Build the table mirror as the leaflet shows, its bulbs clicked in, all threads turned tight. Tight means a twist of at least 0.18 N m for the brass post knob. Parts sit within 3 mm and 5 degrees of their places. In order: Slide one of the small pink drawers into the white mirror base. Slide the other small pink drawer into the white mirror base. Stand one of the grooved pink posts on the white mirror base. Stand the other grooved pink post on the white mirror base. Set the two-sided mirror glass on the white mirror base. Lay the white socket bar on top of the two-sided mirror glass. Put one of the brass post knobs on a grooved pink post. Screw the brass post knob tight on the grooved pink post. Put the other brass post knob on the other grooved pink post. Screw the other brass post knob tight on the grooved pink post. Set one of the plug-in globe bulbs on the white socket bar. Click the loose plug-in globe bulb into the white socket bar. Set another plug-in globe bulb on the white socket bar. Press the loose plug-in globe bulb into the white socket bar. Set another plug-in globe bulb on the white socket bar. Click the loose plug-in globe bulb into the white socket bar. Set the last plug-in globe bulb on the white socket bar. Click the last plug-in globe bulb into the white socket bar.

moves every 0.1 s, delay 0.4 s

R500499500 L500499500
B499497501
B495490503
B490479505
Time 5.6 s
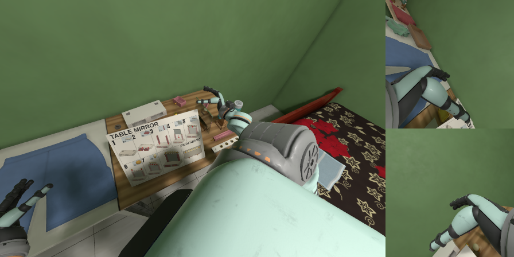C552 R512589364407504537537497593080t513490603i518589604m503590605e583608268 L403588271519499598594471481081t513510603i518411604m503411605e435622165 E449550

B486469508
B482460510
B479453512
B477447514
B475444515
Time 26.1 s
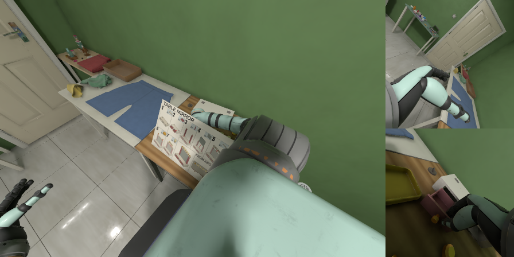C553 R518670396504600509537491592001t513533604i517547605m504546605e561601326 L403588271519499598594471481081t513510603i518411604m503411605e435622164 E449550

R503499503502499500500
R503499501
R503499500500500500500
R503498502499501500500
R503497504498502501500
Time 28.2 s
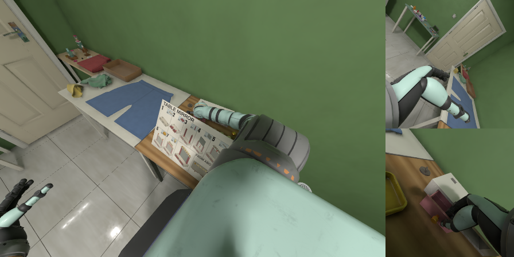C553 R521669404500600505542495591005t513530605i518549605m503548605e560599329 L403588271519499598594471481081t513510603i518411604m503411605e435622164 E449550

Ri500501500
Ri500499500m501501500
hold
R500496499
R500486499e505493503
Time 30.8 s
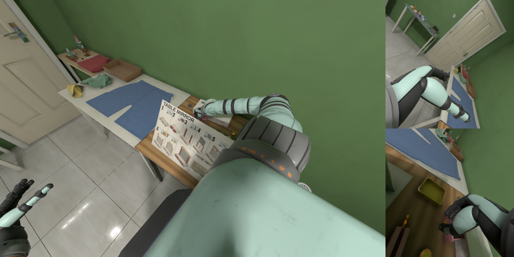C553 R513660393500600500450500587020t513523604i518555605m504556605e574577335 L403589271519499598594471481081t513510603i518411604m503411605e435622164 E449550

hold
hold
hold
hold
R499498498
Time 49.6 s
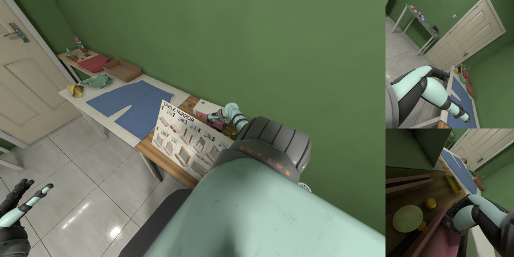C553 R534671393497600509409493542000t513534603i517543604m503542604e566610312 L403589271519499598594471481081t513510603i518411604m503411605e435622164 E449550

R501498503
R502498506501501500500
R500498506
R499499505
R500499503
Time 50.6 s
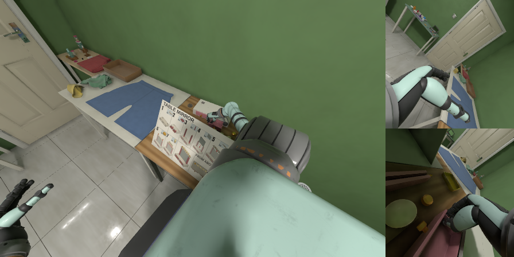C552 R535671396497599510410493542000t512534603i517543604m503542605e563609315 L403589271519499598594471481081t513510603i518411604m503411605e435622164 E449550

R505496508497498501500
R504496507
R502497503
hold
hold
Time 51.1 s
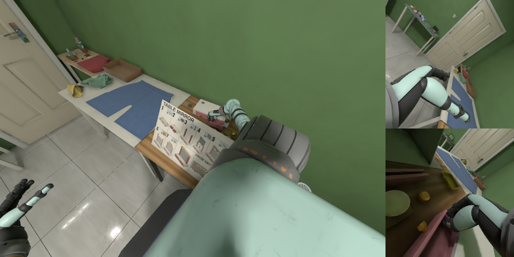C553 R538671399493600503408493539000t512534603i517543604m503542605e560604324 L403589271519499598594471481081t513510603i518411604m503411605e435622164 E449550

Rt501529484i498480489m502489494
R500498500t500511496i499493497m501496498
Rt500499500i500501500m500501500
R500498499t500499500i500501500
Rt500499500i500502500m500502500
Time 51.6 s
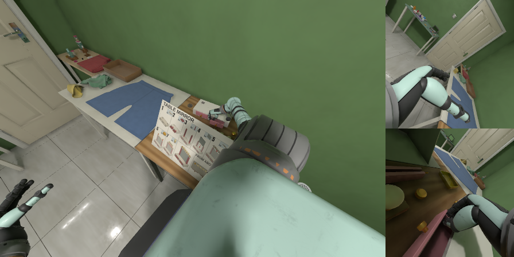C552 R538670401493600503408493539000t512534603i517543605m503542605e559603326 L403589271519499598594471481081t513510603i518411604m503411605e435622164 E449550

Rt500499499m500502499
Rt500495500i500506500m500507500
Rt500489500i500510500m500511500
Rt500492501i501509500m501510501
hold
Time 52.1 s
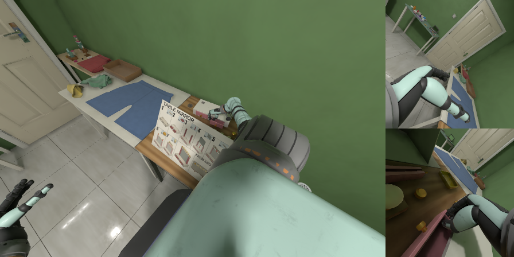C553 R538670401494600503408493539001t513531604i517546605m502545605e559603326 L403589271519499598594471481081t513510603i518411604m503411605e435622164 E449550

hold
hold
hold
hold
R500496499
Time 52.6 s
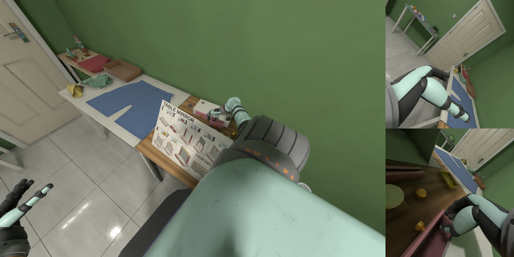C553 R538670401494600503408493539021t512522604i518556605m503556605e559603326 L403589271519499598594471481081t513510603i518411604m503411605e435622164 E449550

R500487498
R500480496501499500500
R499485485504500496500
R498494473507501492500
R498502466509501491500
R498507466510500491500
R499514477507500494500
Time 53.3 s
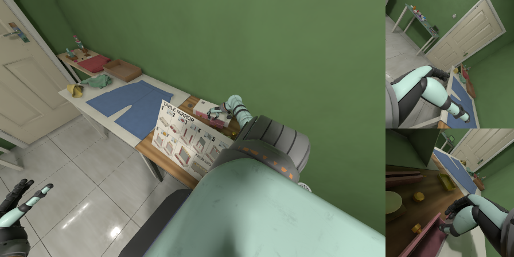C553 R538665398497600505408495538021t512522604i518556605m503556605e565605319 L403589271519499598594471481081t513510603i518411604m503411605e435622164 E449550

R499519490503500498500
R502514502
R505504510
R506497512
R506494511
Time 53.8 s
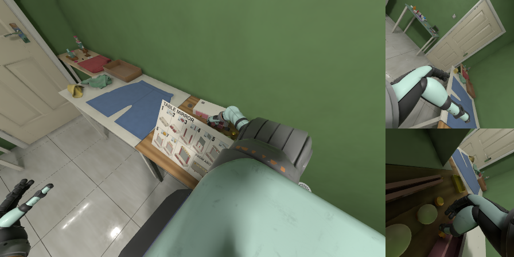C552 R538670386510598518408502539021t512522604i518556605m503556605e573610304 L403589271519499598594471481081t513510603i518411604m503411605e435622165 E449550

R506495511
R507497511
R505498509
R503498506
hold
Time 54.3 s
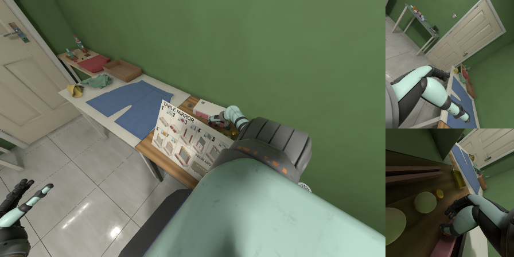C552 R541672392510598518408502539021t513522604i518556605m503556605e570610308 L403589271519499598594471481081t513510603i518411604m503411605e435622164 E449550

hold
R500498500
hold
hold
R498487496e505501494
R497476492
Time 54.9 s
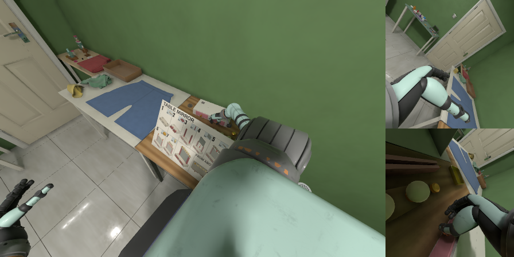C552 R543672395510598518408502539021t513522604i518556605m503556605e569609311 L403589271519499598594471481081t513510603i518411604m503411605e435622164 E449550

R500468487502503498500
R505461485503506497500
R510458483504508496500e526491477
R514457482505510495500e524491476
R516457483506511495500e522490477
R516456483506511494500e520489479
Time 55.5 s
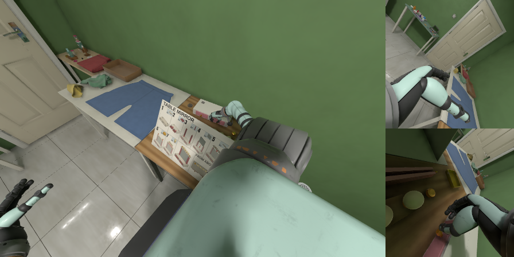C553 R543661391513597520409503542021t513522604i518556605m503556605e577606304 L403588271519499598594471481081t513510603i518411604m503411605e435622164 E449550

R516456483506511494500e517489481
R516457484506511495500e515489483
R514461485505510495500e512489487
R512467487504508495500e510491491
R509476491503506497500
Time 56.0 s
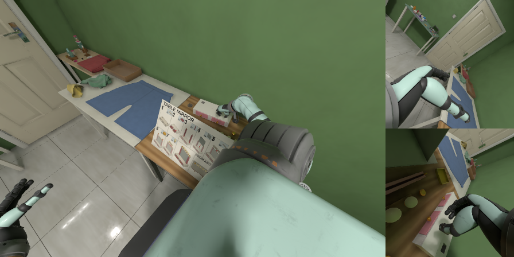C553 R551637382527593526420507559021t513522604i518556605m503556605e589601292 L403588271519499598594471481081t513510603i518411604m503411605e435622165 E449550

R505485494502504498500
R502492497
hold
hold
hold
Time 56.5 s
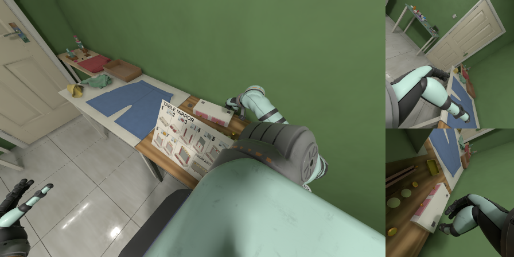C552 R558620376538588529430507571021t513522604i518556605m503556605e593596287 L403588271519499598594471481081t513510603i518411604m503411605e435622165 E449550

hold
R499498500
hold
R499499500
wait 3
B501501498
B505504491
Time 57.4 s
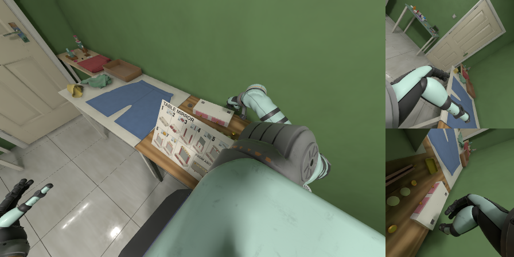C552 R558619376539588529431507572021t513522604i518556605m503556605e593596287 L403588271519499598594471481081t513510603i518411604m503411605e435622165 E449550

B510509481
B516513471
B521517462
B526521454
B531525446
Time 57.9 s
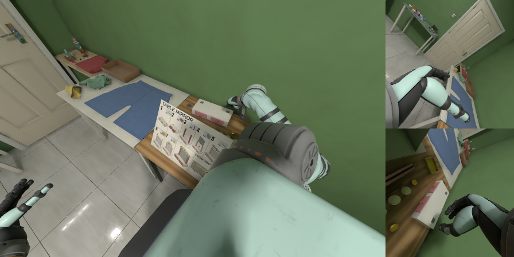C553 R558619376538588529431507572021t513522604i518556605m503556605e592596288 L402588271519499598594471481081t513510603i518411604m503411605e435622164 E449550

B535528438
B538530433
B541531428
B543532424
B544533422
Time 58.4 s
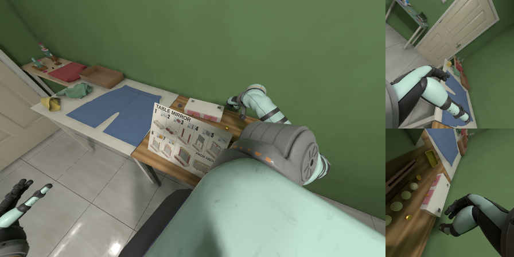C552 R558619376538588529431507572021t513522604i518556605m503556605e594596290 L402588271519499598594471481081t513510603i518411604m503411605e438622163 E449550

B545534422
B545534422
B544534423
B542533426
B540530430
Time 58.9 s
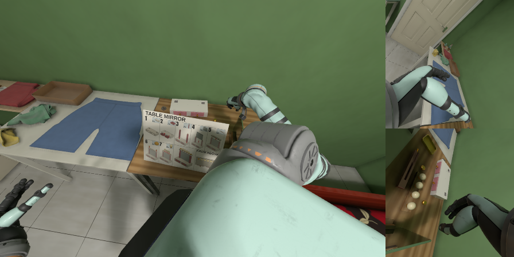C552 R558619376539588529431507572021t513522604i518556605m503556605e593596287 L403588271519499598594471481081t513510603i518411604m503411605e435622165 E449550

B537528435
B533526442
B529523449
B524519457
B519515466
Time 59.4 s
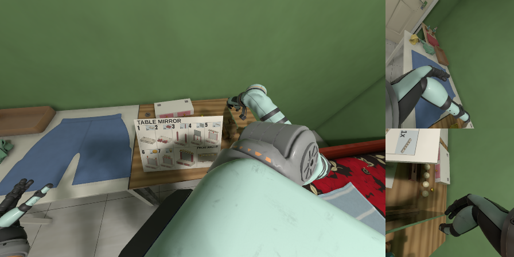C552 R559619376539588529431507572021t513522604i518556605m503556605e594596288 L403588271519499598594471481081t513510603i518411604m503411605e436622165 E449550

B514511475
B508507485
hold
hold
R502499499
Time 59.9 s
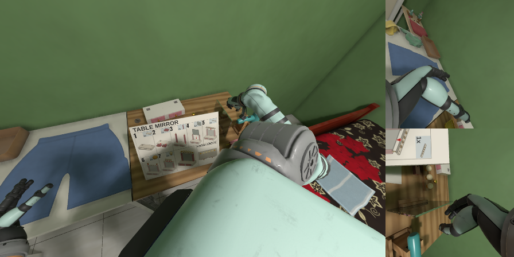C552 R559619376539588529431507572021t513522604i518556605m503556605e595596287 L403589271519499598594470481081t513510603i518411604m503411605e436622165 E449550

hold
hold
hold
hold
hold
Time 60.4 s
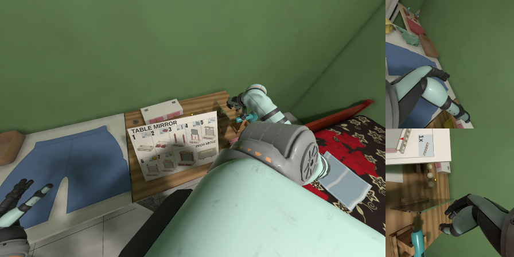C552 R558619376538588529431507572021t513522604i518556605m503556605e593596287 L403588271519499598594471481081t513510603i518411604m503411605e434622165 E449550

hold
R500499499
R503502496500503498500e502499496
R512509490501508495500e506495489
R521516481502514492500e511490479
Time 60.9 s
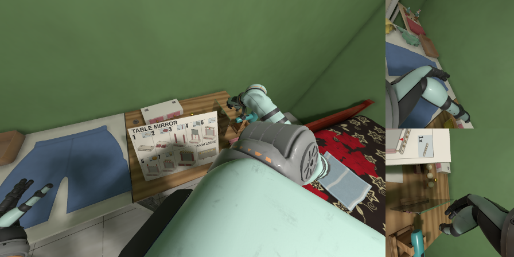C552 R558619376539588529431507572021t513522604i518556605m503556605e594596287 L403588271519499598594471481081t513510603i518411604m503411605e435622165 E449550

R527518472505518490500e513485472
R529515467509518489500e514481468
R525510466511515491500e513479469
R518504470511511494500e511480472
R511499477509507496500e507484480
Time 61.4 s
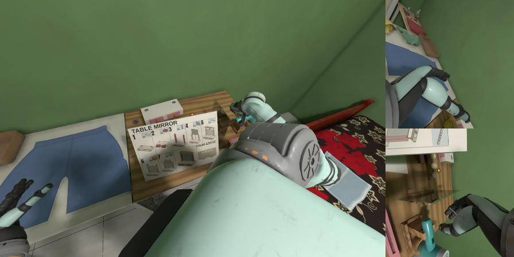C553 R565625369551583524444511582021t513522604i518556605m503556605e596594282 L403588271519499598594471481081t513510603i518411604m503411605e435622164 E449550

R506498487506503498500e504489488
R502499495502501499500
hold
hold
hold
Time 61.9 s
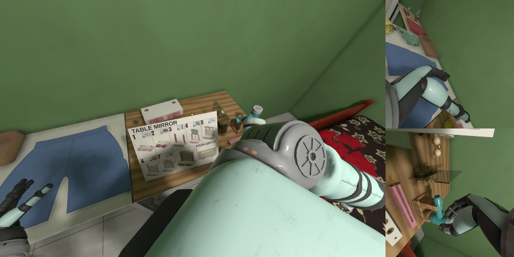C552 R576628354566571525464500593021t513522604i518556605m503556605e602583265 L403588271519499598594471481081t513510603i518411604m503411605e435622165 E449550

R498509502t500497500i500504500m500504500
R497522505t500492500i500508500m500508500
R497534507
R496541508m500505500e489521508
R496544509e488521510
